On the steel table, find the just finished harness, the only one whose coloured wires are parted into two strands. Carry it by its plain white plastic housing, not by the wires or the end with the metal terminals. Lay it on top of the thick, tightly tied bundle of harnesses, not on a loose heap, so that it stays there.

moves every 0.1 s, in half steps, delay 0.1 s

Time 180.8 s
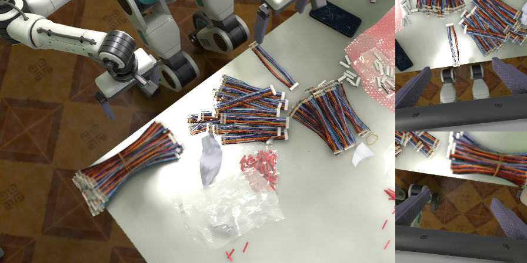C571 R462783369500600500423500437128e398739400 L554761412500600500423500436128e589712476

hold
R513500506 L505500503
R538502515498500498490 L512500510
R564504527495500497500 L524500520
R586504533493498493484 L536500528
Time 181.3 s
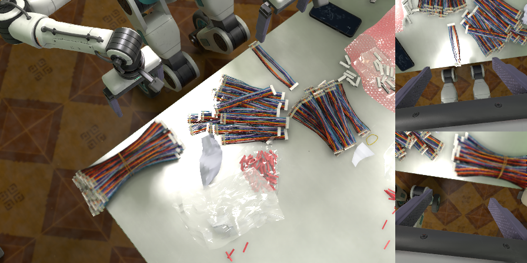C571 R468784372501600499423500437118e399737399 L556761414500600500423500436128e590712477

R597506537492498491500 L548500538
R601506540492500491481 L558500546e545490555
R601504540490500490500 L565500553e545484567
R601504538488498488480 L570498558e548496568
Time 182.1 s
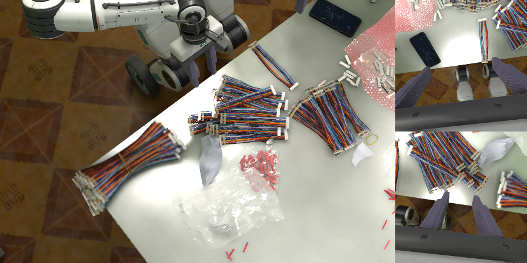C571 R510786388514598483424499435049e424715389 L582761436500600499423499436128e609713501

R604510533485498485500 L565500553e522504563
R604510533485498485500 L556500546e518506554
R604512533485498485500e604482501 L546500538e514508542
R604516531485498485500e607490504 L536500530
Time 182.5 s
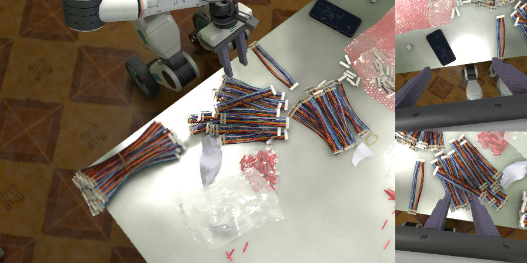C571 R532789396523593472425499434041e446706388 L596761447500600499423499436128e615715515

R603522527485498485500e608494512 L524500518
R601528526485498485500e610500520 L512500508
R597538520485498485500
R594548515485498487500 L500500500
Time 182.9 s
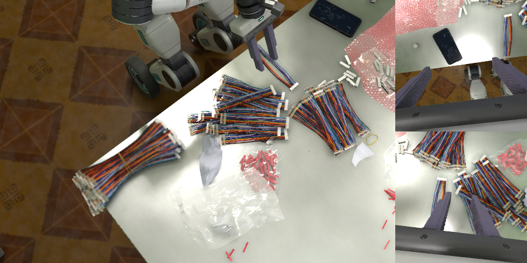C571 R554795403533587463425500434041e470705391 L600761450500600500423500436128e616716521

R579558507490498490500
R561562499495498493500
R539556493e544538506
R524546489e527528503
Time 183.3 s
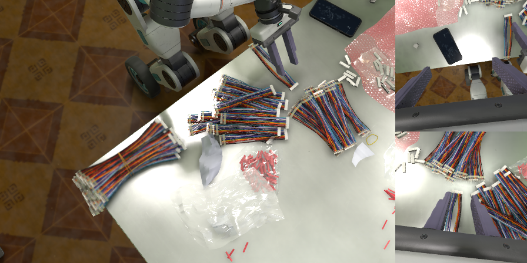C571 R569807404538583458426500433041e489713395 L600761450500600500423500436128e616716520

R513528491
hold
hold
R502504498
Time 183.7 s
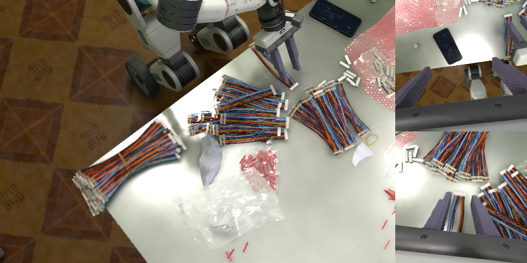C571 R571812403538582458426500433041e493717395 L600761450500600500423500436128e616716520

R514522487498502498500
R524542477
R522546477
R517536483
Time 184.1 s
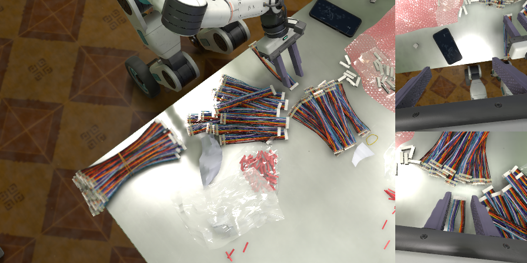C571 R575819400538582457425500433041e495721395 L600761450500600500423500436128e616716520

R514526487
R508518490
R503510493e505502503
hold
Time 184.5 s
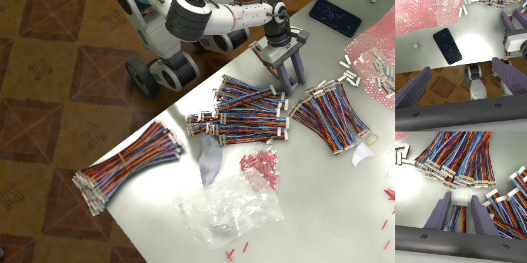C571 R577824397538582457426500433041e498726395 L600761450500600500423500436128e616716520

hold
R500498500500500500460
hold
hold
hold
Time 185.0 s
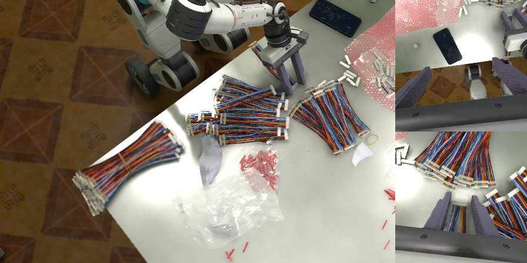C571 R577824397539582457426500433041e498726395 L600761450500600500423500436128e616716520

hold
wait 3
R500484500
R500464500502500500500
R500442500
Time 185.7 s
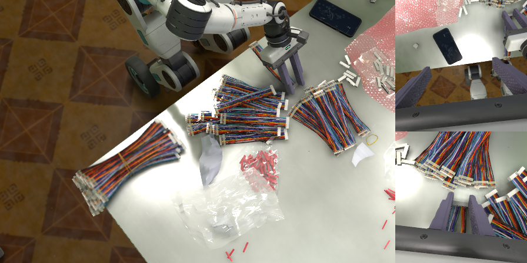C571 R577823397539581457426500433032e497725395 L600761450500600500423500436128e616716520

R496426499e478454504
R480414490500506500500e466444502
R459414479500516500500e455446498
R441432468500526500500e453456497
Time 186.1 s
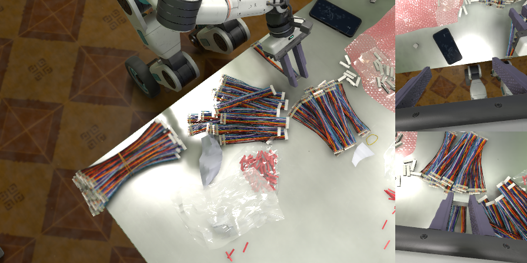C571 R575807396538582457424501435032e491715395 L600761450500600500423500436128e616716520

R427452461500534502500e455466496
R415466457500538502500e454472494
R406476455498538500500e449476491
R401482450498538500500e443482490
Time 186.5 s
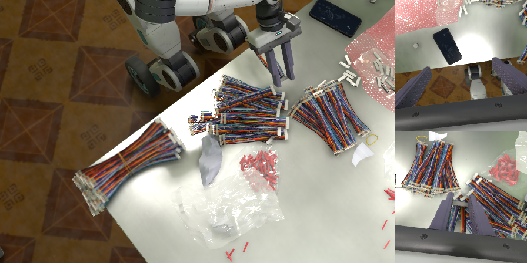C571 R560795388527582450411501454032e480707394 L600761450500600500423500436128e616716520

R399486448500538502500e439488489
R397488448500538502500e437492488
R397492448498536502500e437494490
R397494448498534500500e433502488 L500500500
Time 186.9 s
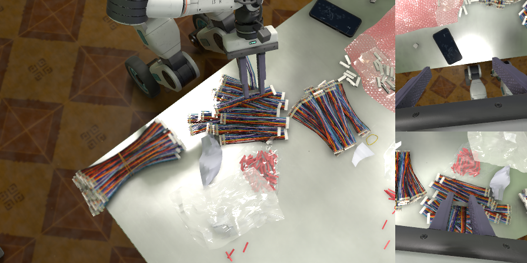C571 R538792377512582444402501480032e466704391 L600761450500600500423500436128e616716520

R397494450500534500500e423524480
R397496450500534502500e420542474
R397498450498534502500e421546480
R397498450498534500500e425538492
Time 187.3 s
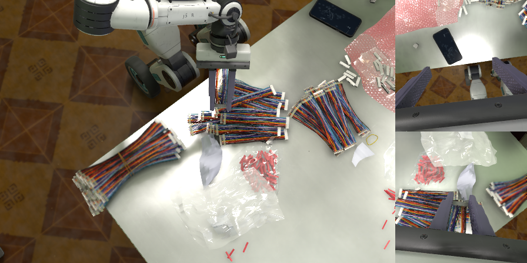C571 R518790367499582442400501502032e449709386 L600761450500600500423500436128e616716520

R397500450498534500500e424544494
R397502450498534502500
R397504450500534502500
R399502450498534500500
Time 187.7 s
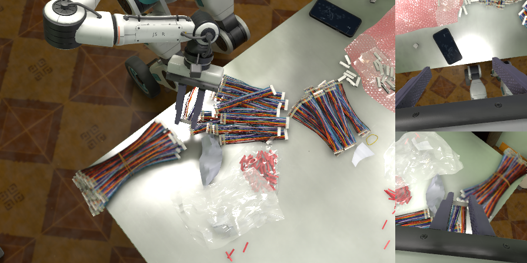C571 R493791355483581444405501531032e432718385 L600761450500600500423500436128e616716520

R399506452498534500500
R399508452498532502500
R399510450500534502500
R401514450500534502500
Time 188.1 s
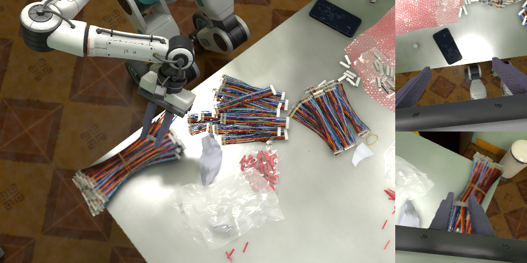C571 R471792344469581450416501554032e418726388 L600761450500600500423500436128e616716520

R401520452498534502500
R406530453498530500500e470540512
R414538453498524500500e472540511
R431548460498512500500e478534510
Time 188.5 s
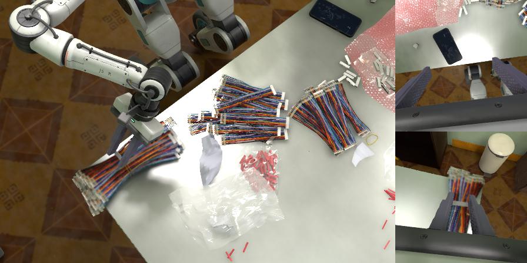C571 R449796333457581460432500573032e410734391 L600761450500600500423500436128e616716520

R452552470498504500500e481526510
R472548481e493520503
R486542488e498512500
R495532495e500514498
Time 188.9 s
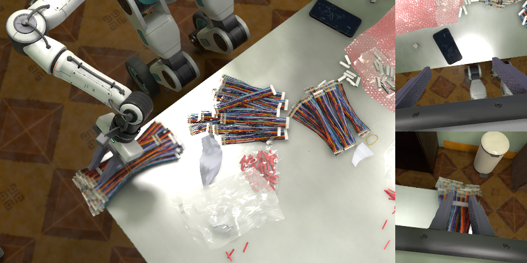C571 R437807326454581462436500577032e407740392 L600761450500600500423500436128e616716520

R497522496
R500512498
hold
hold
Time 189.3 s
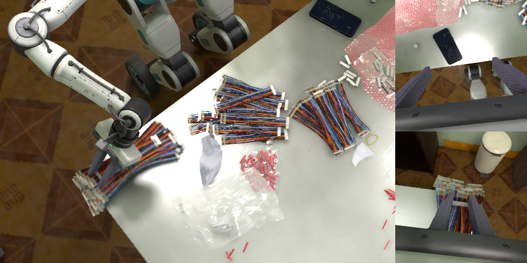C571 R436812325455581462436500577032e407742392 L600761450500600500423500436128e616716520

hold
R500500500500500500510
hold
hold
hold
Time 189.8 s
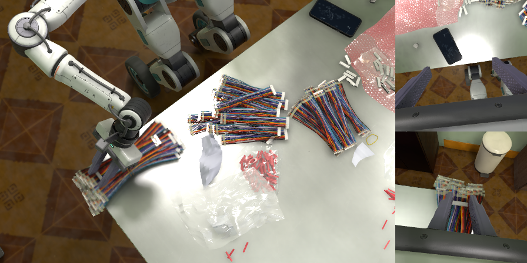C571 R437812325455581462436501577042e407742392 L600761450500600500423500436128e616716520

R500498500
R500486500
R502470502
R507448507
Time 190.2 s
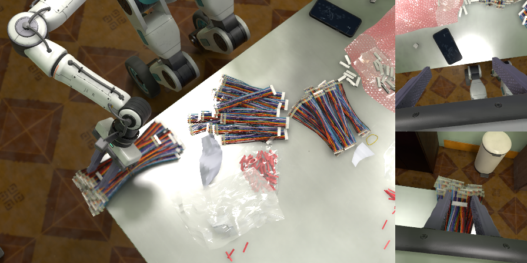C571 R437810325455581462436500577042e406742392 L600761450500600500423500436128e616716520

R512430510
R519424515
R524430520
R524442520
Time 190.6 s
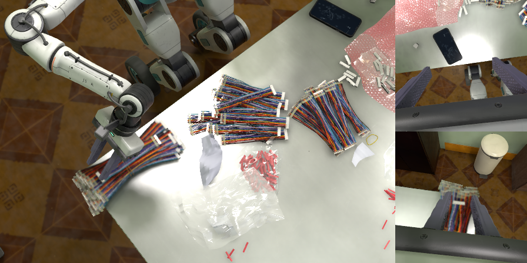C571 R439798327455581462436501577042e406740393 L600761450500600500423500436128e616716520

R519456517
R510476510
hold
hold
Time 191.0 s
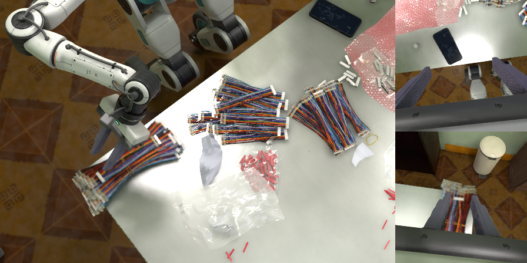C571 R443788331455581462436501577042e407738392 L600761450500600500423500436128e616716520

hold
hold
hold
hold
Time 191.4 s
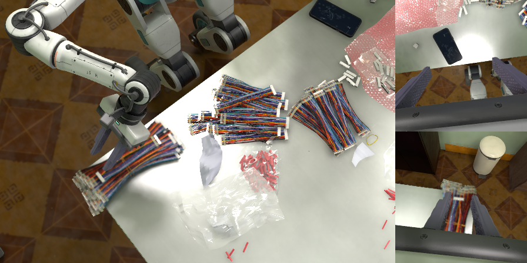C571 R443788331455581462436501577042e408738392 L600761450500600500423500436128e616716520

hold
hold
hold
hold
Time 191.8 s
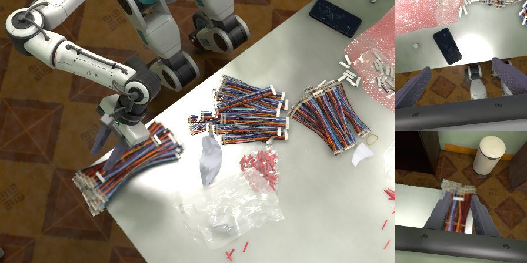C571 R443788331455581462436501577042e408738392 L600761450500600500423500436128e616716520

done
